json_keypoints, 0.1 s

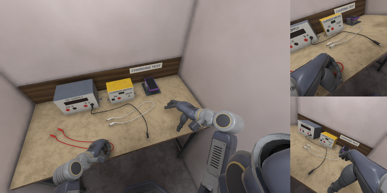R 382 -206 159, 16 34 -93, 96 17 23, 96, tips 15 -12 123, 21 106 124, 4 106 125, -13 107 122, -28 104 102. L 347 118 -2, -3 -37 -93, -100 8 0, 0, tips 18 -39 107, 19 -51 108, 7 -46 63, -10 -43 56, -23 -42 51. Base. Camera 108 -16 672, 64 -13 -76, -21 -98 0
{"right": {"points": [362.6, -247.6, 270.1, 326.1, -216.2, 145.8, 437.3, -196.3, 172.3], "thumb": [14.9, -12.0, 123.1], "index": [21.1, 105.6, 124.2], "middle": [3.9, 106.3, 125.3], "ring": [-12.5, 106.7, 121.6], "little": [-28.1, 104.4, 102.2]}, "left": {"points": [350.4, 163.1, 109.4, 336.6, 119.2, -1.8, 356.5, 117.7, -1.9], "thumb": [18.4, -38.5, 106.5], "index": [19.1, -51.0, 108.4], "middle": [6.7, -45.6, 62.6], "ring": [-10.5, -43.4, 55.6], "little": [-22.6, -42.3, 51.0]}, "base": [0.0, 0.0, 0.000]}

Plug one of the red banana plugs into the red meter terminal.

{"right": {"points": [362.3, -247.5, 270.1, 325.7, -216.0, 145.9, 436.9, -196.2, 172.3]}, "left": {"points": [352.3, 162.3, 108.8, 338.9, 118.2, -2.4, 358.9, 116.7, -2.5], "thumb": [19.4, -52.5, 97.5], "index": [22.1, -38.0, 98.4], "middle": [6.7, -45.6, 61.6], "ring": [-10.6, -43.5, 55.3], "little": [-21.6, -42.3, 50.0]}, "base": [0.1, 0.0, 0.000]}
